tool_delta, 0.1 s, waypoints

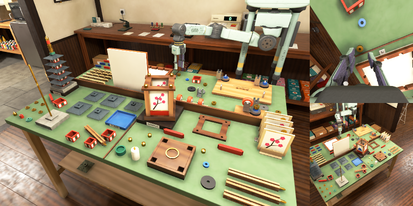R 138 561 1282, 0 100 0, -76 0 -64, 37. Base. Camera 642, -3 56 83, 100 5 0

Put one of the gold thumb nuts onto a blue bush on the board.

R502494547500500501500 B500500500
